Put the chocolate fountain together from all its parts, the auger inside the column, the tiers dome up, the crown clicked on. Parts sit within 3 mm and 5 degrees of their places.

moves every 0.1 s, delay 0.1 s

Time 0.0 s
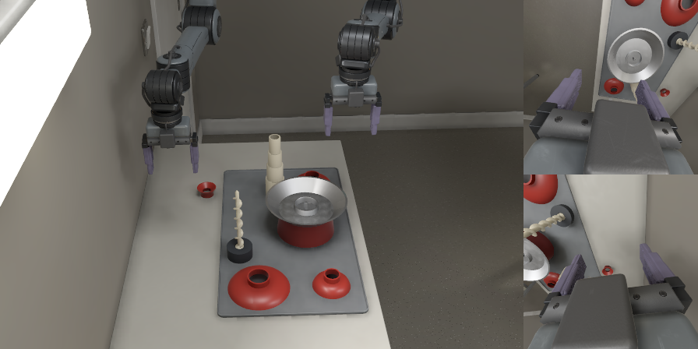C535 R443708559500600500400500498094e457654648 L546686563500600500400500498094e573651647

hold
B500502498
B501506492
B502512485
B503518477
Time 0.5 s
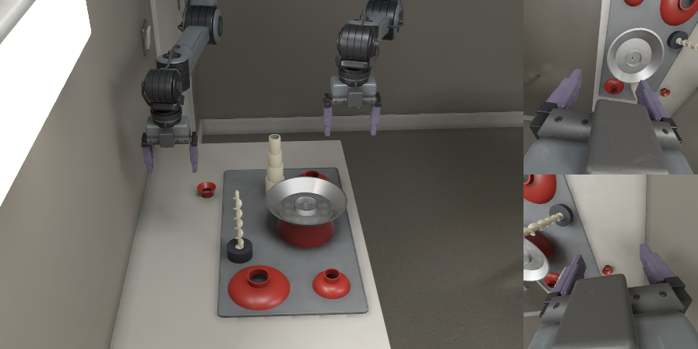C535 R442708561500600500400500501094e458654650 L546686562500600500400500501094e575651646

B504524469
B505530462
B506535455
B507540449
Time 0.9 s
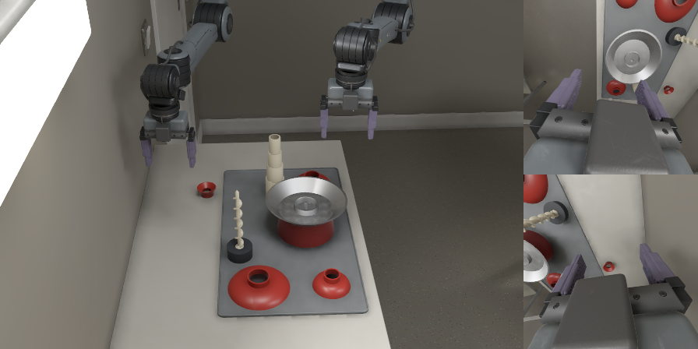C535 R440708570500600500401500514094e466654655 L543686558500600500401500514094e582651638

B509544444
B510548438
B510552433
B511555429
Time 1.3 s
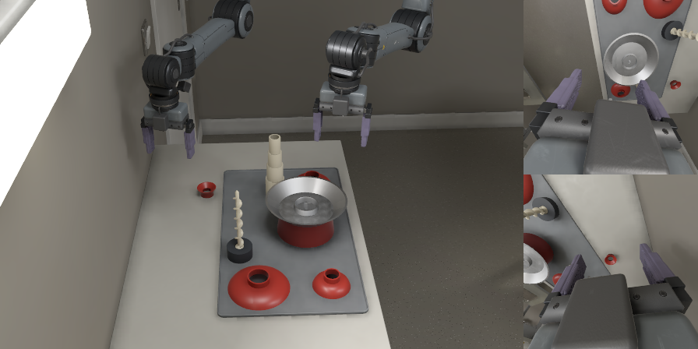C535 R439708582500600500405500530094e481654662 L538686553500600500405500530094e591651623

B512558426
B513560423
B513561421
B513562420
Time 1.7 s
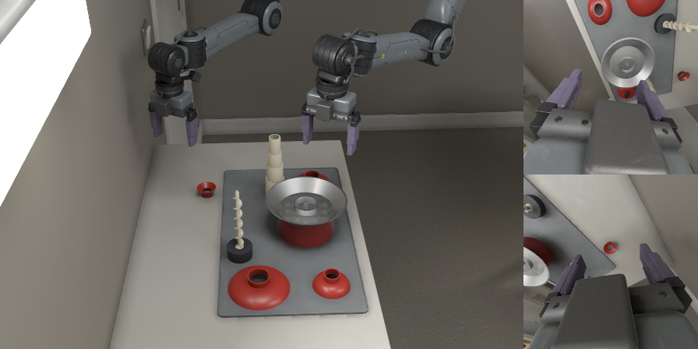C535 R441708599500600500415500552094e501654667 L531686547500600500415500552094e599651603

B514563419
B514563419
B513562420
B513560422
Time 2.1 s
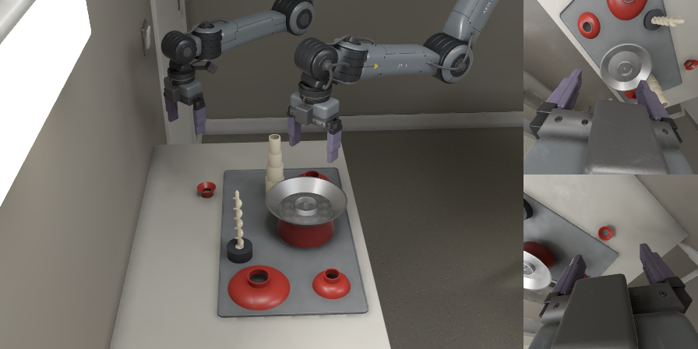C535 R449708617500600500433500574094e523654666 L520686542500600500433500574094e601651580

B513558424
B512556428
B511554431
B510551435
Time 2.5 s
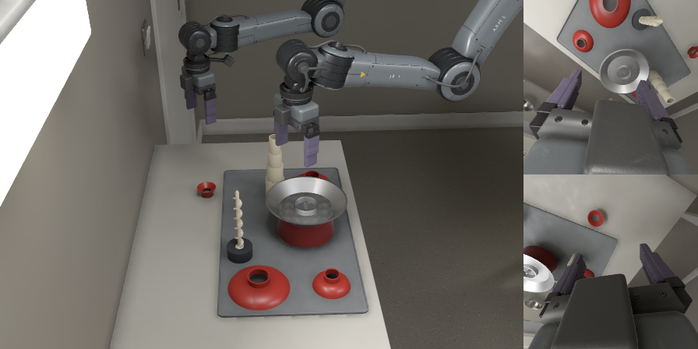C535 R457708628500600500448500586094e541654661 L512686541500600500448500586094e598651559

B509547440
B508542446
B507537452
B506532458
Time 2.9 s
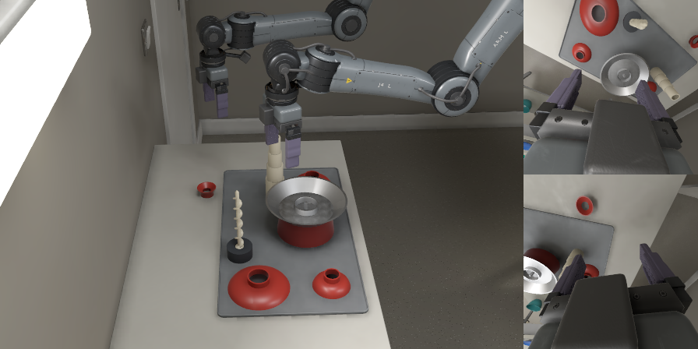C535 R466708638500600500465500594094e554654655 L504686541500600500465500594094e593651545

B504527465
B503522472
B502516479
B502510487
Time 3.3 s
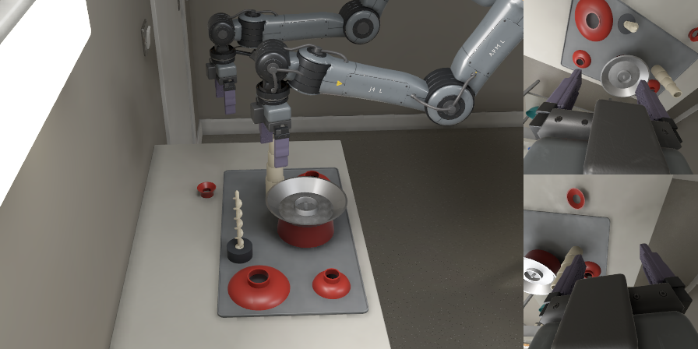C535 R471708641500600500473500596094e561654651 L501686542500600500473500596094e590651537

hold
hold
hold
hold
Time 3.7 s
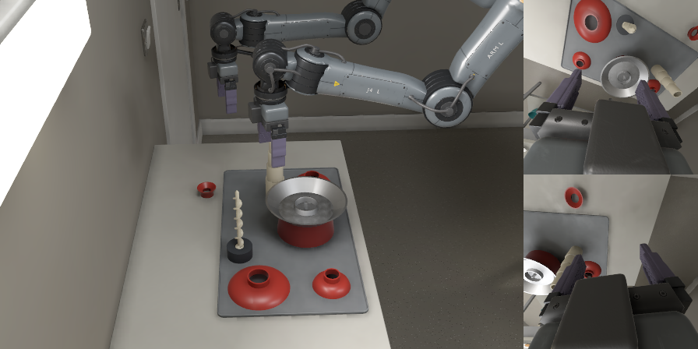C535 R471708641500600500473500596094e561654650 L501686542500600500473500596094e589651537

hold
L491502501498503507460
L482504503497506514460
L480505503497507516460
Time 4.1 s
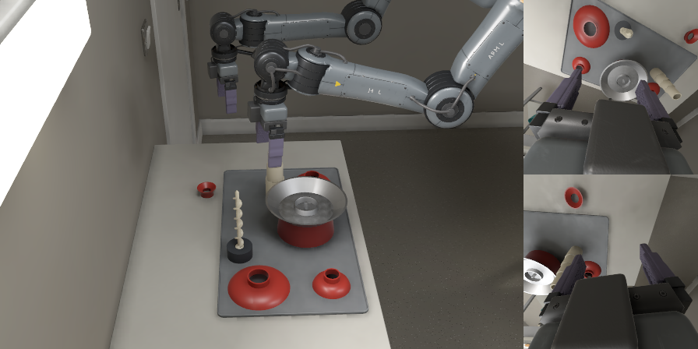C535 R471708641500600500473500596094e561654650 L497687543490599498478500597094e591652536

L479504504497507517500
L479504504497507517500
L479505504498508517461
L479505504499508517500
